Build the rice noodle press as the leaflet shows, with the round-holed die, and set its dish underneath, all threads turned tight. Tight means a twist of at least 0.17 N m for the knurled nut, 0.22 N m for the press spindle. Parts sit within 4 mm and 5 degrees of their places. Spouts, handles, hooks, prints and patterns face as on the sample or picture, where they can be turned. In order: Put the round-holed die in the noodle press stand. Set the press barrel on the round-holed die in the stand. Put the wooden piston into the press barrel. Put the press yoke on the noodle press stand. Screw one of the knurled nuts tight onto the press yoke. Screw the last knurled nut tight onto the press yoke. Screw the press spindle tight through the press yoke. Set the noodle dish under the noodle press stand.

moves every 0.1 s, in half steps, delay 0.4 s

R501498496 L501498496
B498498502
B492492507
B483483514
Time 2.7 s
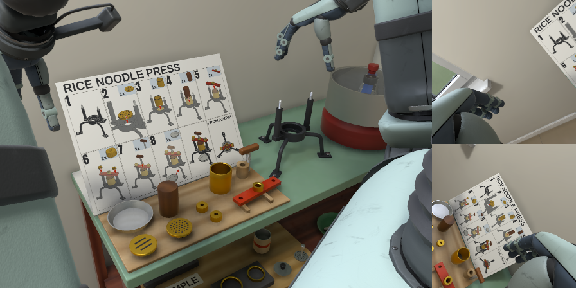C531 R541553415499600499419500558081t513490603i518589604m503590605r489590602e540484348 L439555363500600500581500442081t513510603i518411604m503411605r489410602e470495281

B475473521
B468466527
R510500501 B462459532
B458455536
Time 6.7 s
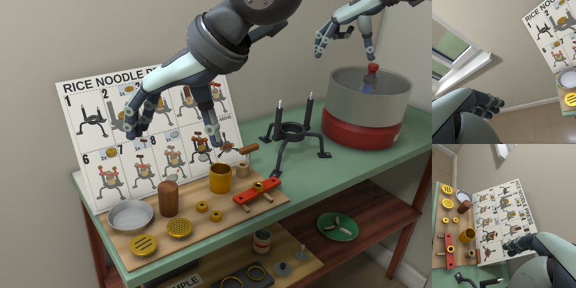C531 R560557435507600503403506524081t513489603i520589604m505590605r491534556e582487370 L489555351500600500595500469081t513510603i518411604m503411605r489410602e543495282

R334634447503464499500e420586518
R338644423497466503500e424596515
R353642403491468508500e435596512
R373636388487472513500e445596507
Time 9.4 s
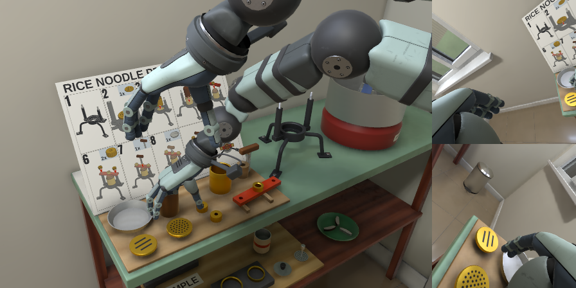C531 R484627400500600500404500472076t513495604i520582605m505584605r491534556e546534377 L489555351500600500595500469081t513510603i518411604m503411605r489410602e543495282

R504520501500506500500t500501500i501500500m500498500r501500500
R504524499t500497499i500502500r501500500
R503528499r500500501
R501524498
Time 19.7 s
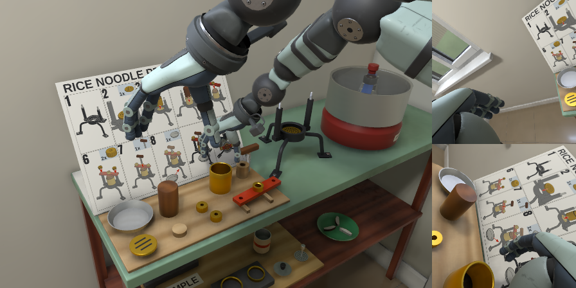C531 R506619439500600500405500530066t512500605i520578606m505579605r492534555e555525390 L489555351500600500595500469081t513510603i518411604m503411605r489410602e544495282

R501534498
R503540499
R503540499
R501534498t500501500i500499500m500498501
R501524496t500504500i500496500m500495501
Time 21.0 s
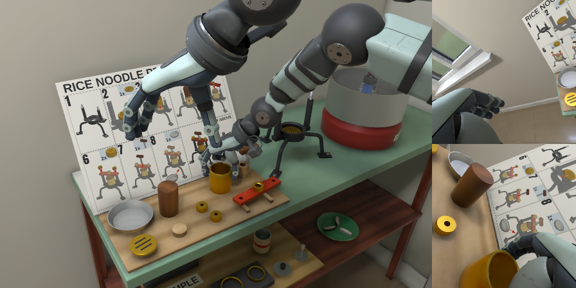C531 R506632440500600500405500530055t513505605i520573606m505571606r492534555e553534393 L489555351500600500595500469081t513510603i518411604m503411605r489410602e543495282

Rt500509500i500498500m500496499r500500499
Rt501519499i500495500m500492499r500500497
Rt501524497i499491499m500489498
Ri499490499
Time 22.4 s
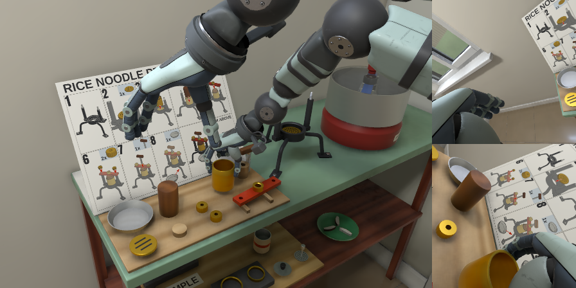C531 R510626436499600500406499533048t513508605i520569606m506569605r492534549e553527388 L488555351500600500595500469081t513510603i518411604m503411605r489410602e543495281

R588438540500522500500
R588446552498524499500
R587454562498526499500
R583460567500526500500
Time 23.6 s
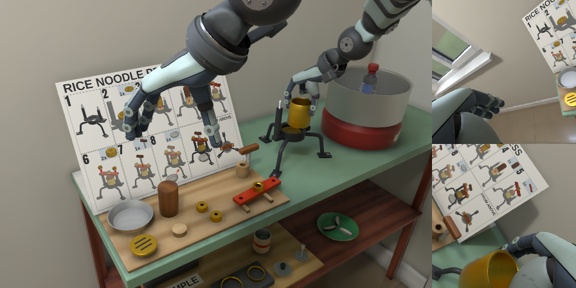C531 R557598466499600499431500572048t513508605i520569606m506569605r492536547e576506398 L489555351500600500595500469081t513510603i518411604m503411605r489410602e543495282

R490508511
hold
R501496496502500501500
hold
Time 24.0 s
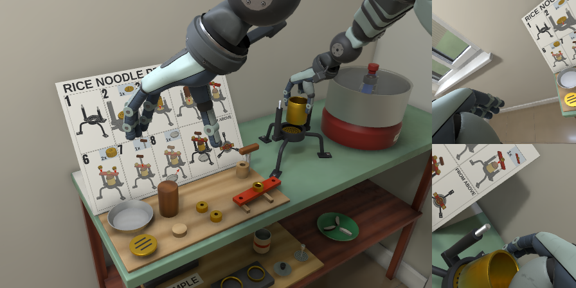C531 R557606479499600499435501576048t513508605i520569606m506569605r492536547e578515407 L489555351500600500595500469081t513510603i518411604m503411605r489410602e543495281

R501496496
R501498496
R501506498501500498500
R501516498499500496500
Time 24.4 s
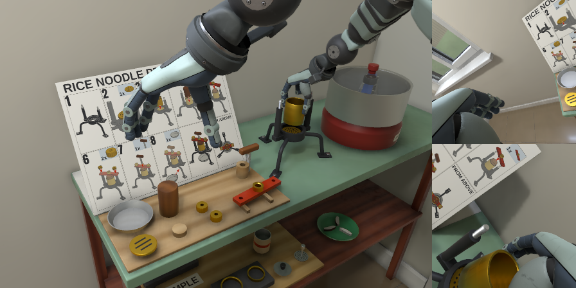C531 R556606480499600499436500577048t513508605i520569606m506569605r492536547e578516407 L489555351500600500595500469081t513510603i518411604m503411605r489410602e543495281

R501518498
R501516498
R501512498500500500500
R501512496
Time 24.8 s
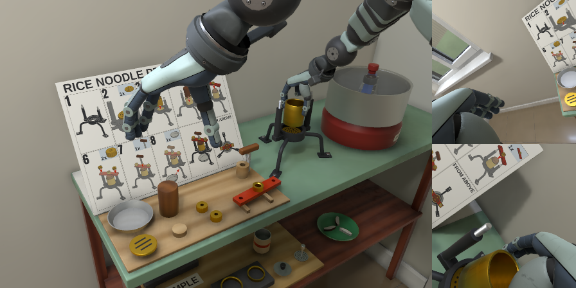C531 R556608480501600499436501577048t513508605i520569606m506569605r492536547e577517408 L489555351500600500595500469081t513510603i518411604m503411605r489410602e543495281

R501510496
R501508496
R503504497
hold
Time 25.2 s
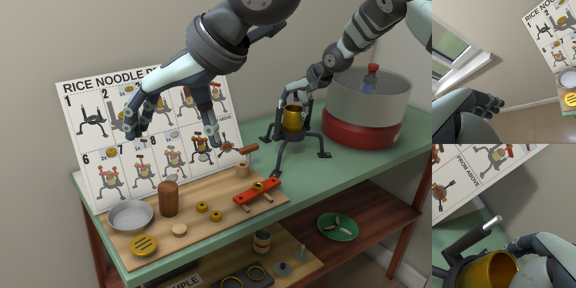C531 R556612480502600499436502577048t513508605i520569606m506569605r492536547e576520409 L489555351500600500595500469081t513510603i518411604m503411605r489410602e543495281

R503498497
hold
R501500498t501517498i499492499m500490498
Rt500506500i500497500m500497500
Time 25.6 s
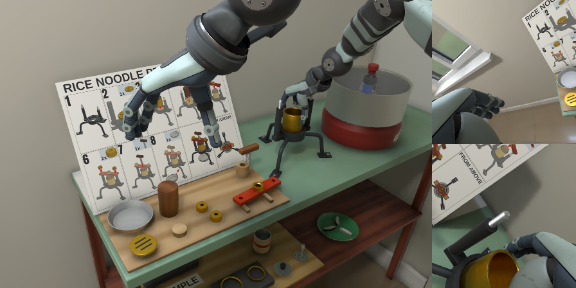C531 R556614480501600499436502577048t513508605i520569606m506569605r492536547e576521410 L489555351500600500595500469081t513510603i518411604m503411605r489410602e543495281

Rt500499500i500501500m500501500
hold
Ri500501500m500501500
Rt500499500i500501500m500501500
Rt500498500i500503500m500503500
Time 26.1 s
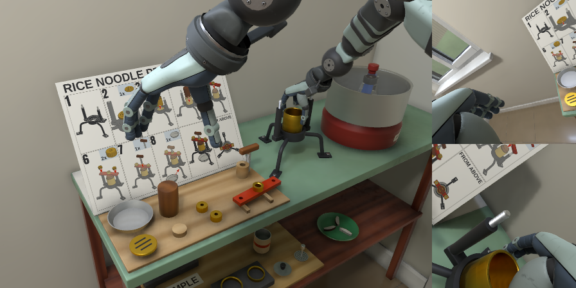C531 R556614480501600499436502577051t513505605i520569606m506569606r492536547e576521410 L489555351500600500595500469081t513510603i518411604m503411605r489410602e543495281

Rt500496500i500504500m500505500
Rt500497500m500504500
Rt500499500i500503500m500503500r500499504
R501494496t500499500i500504500m500503500r500498505
R501480496t500498500i500504500m500503500r500498507
R501462496t500501500i500499500m500498500r500499506
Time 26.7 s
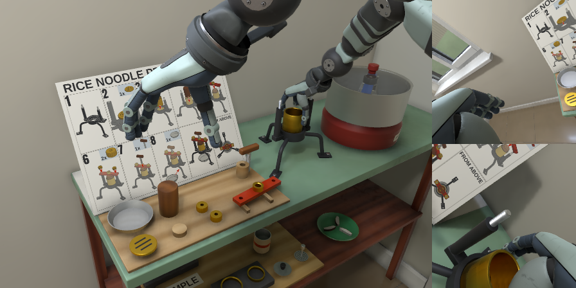C531 R556614480502600499436502577059t513502605i520573606m506574606r492536547e576521410 L489555351500600500595500469081t513510603i518411604m503411605r489410602e543495282

R499440496500498500500t499500500i500501500m499500500
R494424492500496500500t500506500i499498500m500497499r500500501
R480416479500492500500t499500500i500501500m500499500r500500501
R462422462500488500500t500503500i500497500m500498500
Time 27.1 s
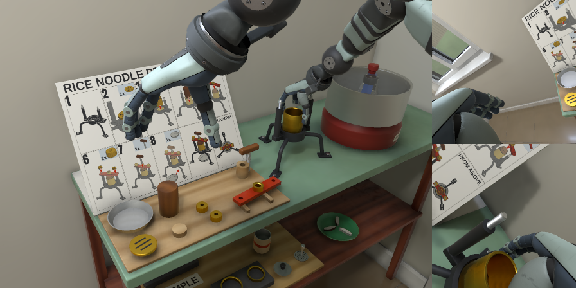C531 R556611480502600499436502577063t513501605i520577606m506577606r492533554e577519409 L489555351500600500595500469081t513510603i518411604m503411605r489410602e543495281

R441444443500486500500t500506500i500497500m500496500r500500499
R424470431500484500500t500500499i500501500m500499500r500501500
R417494426500480500500t500500499i500499500e456498454
R417512426500478500500t500498500r500500501
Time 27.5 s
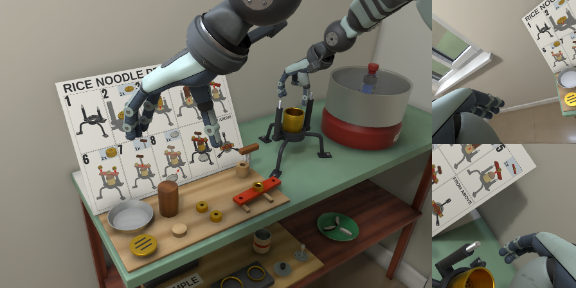C531 R551595476501600499432502573059t513503605i520576606m505574605r492533556e577510402 L489555351500600500595500469081t513510603i518411604m503411605r489410602e543495281

R418524424499478502500m500501500
R419530425499478502500
R421532427499476502500
R419532427501474503500
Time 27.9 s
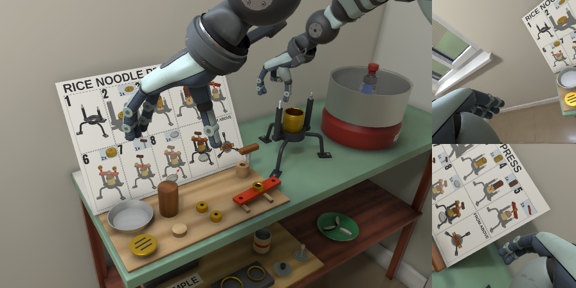C531 R534593463502600499422502563056t513505604i520574606m505573605r492534556e569507392 L489555351500600500595500469081t513510603i518411604m503411605r489410602e543495282

R419534427502476501500
R419534427500476500500
R421532427499478502500
R419532427499478502500
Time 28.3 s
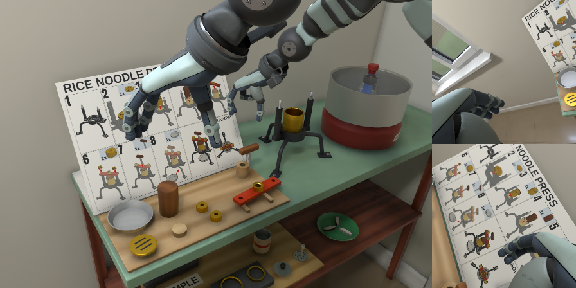C531 R516600448501600499413501549056t513505605i520574606m505573605r492534556e561511387 L489555351500600500595500469081t513510603i518411604m503411605r489410602e543495282

R421532427499482502500
R421532427499484502500
R426528431502486501500
R432524438502488501500
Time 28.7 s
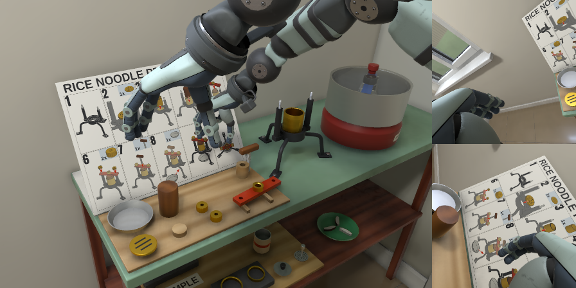C531 R498607434500600499406500533056t513505605i520574606m505573605r492534556e554518382 L489555351500600500595500469081t513510603i518411604m503411605r489410602e543495282

R449518451
R468512468499496502500
R485504482
hold
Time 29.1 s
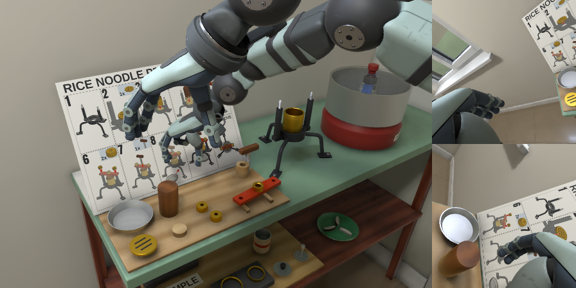C531 R482613421500600500403500523056t513505605i520574606m505573605r492534556e548526377 L489555351500600500595500469081t513510603i518411604m503411605r489410602e543495282

hold
hold
R503512499
R503528499
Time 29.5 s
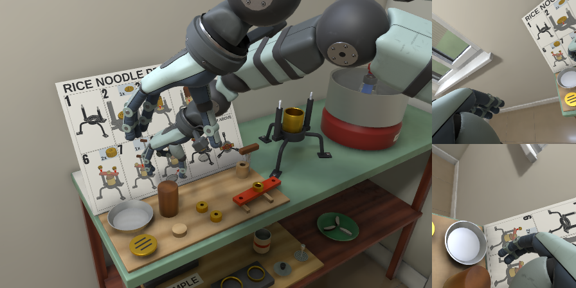C531 R477615417500600499402500521056t513505605i520574606m505573605r492534556e547529376 L489555351500600500595500469081t513510603i518411604m503411605r489410602e543495282

R503538499
R503540499t500501500m500498500
R503532499t500504500i500497500m500495500
R503520497
R503508497t500504500i500497500m500495500
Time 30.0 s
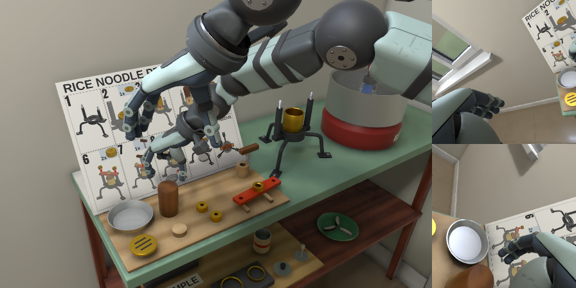C531 R477619417500600499402500521056t513505605i520574606m505573605r492534556e546533377 L489555351500600500595500469081t513510603i518411604m503411605r489410602e543495282

Rt500504500i500496500m500495500
R501498498t500504500m500495500
Rt500504500i500496500m500495500
Rt500499500i500495500m500495500
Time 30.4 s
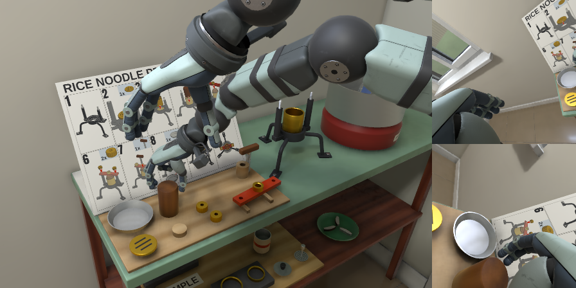C531 R477626417500600499402500522050t513508605i520571606m505569605r492534556e546536378 L489555351500600500595500469081t513510603i518411604m503411605r489410602e543495282

Ri500495500m500500499
Ri500494500m500501500
Ri500493500
Rt500505500i500497500m500497500r500500499
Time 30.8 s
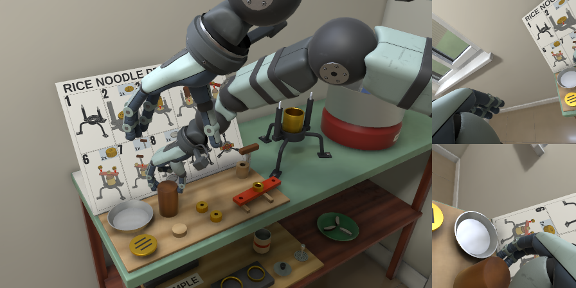C531 R477626417500600500402500521042t513510605i520565606m505564606r492534556e546536378 L489555351500600500595500469081t513510603i518411604m503411605r489410602e543495282

Rt501514498i499494498m500493498r500500498
R503498497t501523496i499491497m500489497r500500497
Rt502523496i499489497
R503494497t501518497r500500498
R504482499t501516498i499490499m499492499r500500498
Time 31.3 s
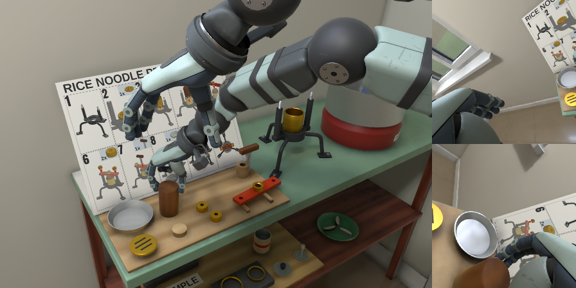C531 R477626417500600500402500522042t513509605i520563606m505564605r492534556e546536378 L489555351500600500595500469081t513510603i518411604m503411605r489410602e543495282

R511466504500502500500r500500498
R533450515500506500500r500500498e508462490
R556440527500510500500t502517498i498490498m500492498r500500498e515446492
R573440539500512500500t502520497i498489498m500491497r500500498
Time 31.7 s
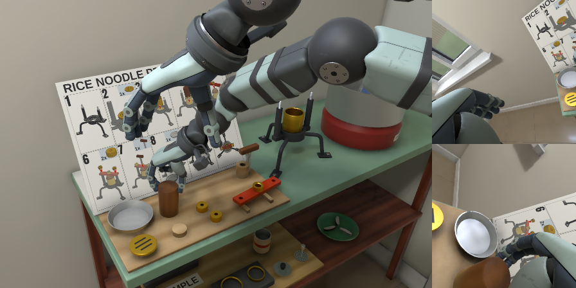C531 R477626417500600499402500522039t513511604i521563605m506562605r492534553e546535378 L489555351500600500595500469081t513510603i518411604m503411605r489410602e543495282

R582446546500514500500t502522496i498488497m500490497r500500498
R587454548501518498500t502523495r500501498
R589458550501520498500m500490497
R589460548500522500500
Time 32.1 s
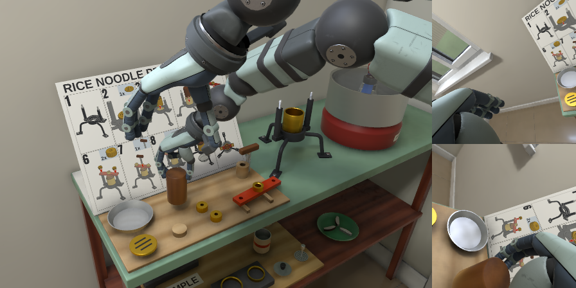C531 R485615421499600499404500527039t513511605i520562606m505562606r492534550e549524376 L489555351500600500595500469081t513510603i518411604m503411605r489410602e543495282

R589462548500522500500
R589464548500522500500r500501499
R589464550500524500500
R588466552502524501500e527476513
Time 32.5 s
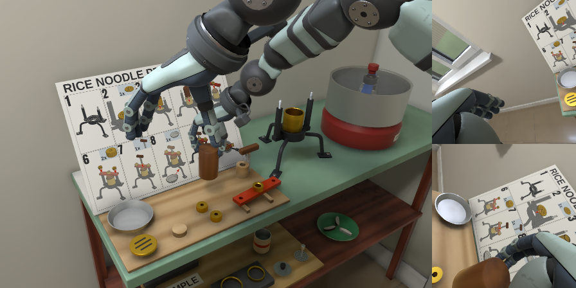C531 R503606432500600499408500539038t513511604i520562606m505562605r492535548e556513378 L489555351500600500595500469081t513510603i518411604m503411605r489410602e543495282

R590468553503524499500
R587468554501524498500
R585468555500524500500
R584468559500522500500
